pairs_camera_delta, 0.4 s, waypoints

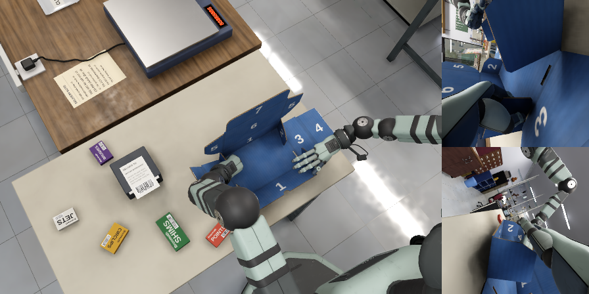R 271 47 1241, -61 37 71, -63 32 -71, 25, tips 47 87 63, 22 120 81, 3 129 85, -15 122 82. L 22 66 1259, -24 0 97, -84 49 -21, 0, tips 10 -33 103, 18 -43 104, 4 -42 104, -10 -42 101. Base. Camera 1210, 3 -37 -93

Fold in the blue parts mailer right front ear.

R: position x=-20 y=-24 z=+25 rotation rx=-4.6 ry=+2.1 rz=-1.7 grip=-1 thumb thumb_x=+0 thumb_y=+0 thumb_z=+0 index index_x=+0 index_y=-1 index_z=+0 middle middle_x=+0 middle_y=+0 middle_z=+0 ring ring_x=+0 ring_y=+0 ring_z=+0 | L: position x=-2 y=+7 z=+12 rotation rx=-1.3 ry=+0.4 rz=-0.3 thumb thumb_x=+8 thumb_y=-33 thumb_z=-19 index index_x=-2 index_y=+17 index_z=-10 middle middle_x=+1 middle_y=+10 middle_z=-5 ring ring_x=+1 ring_y=+4 ring_z=-2
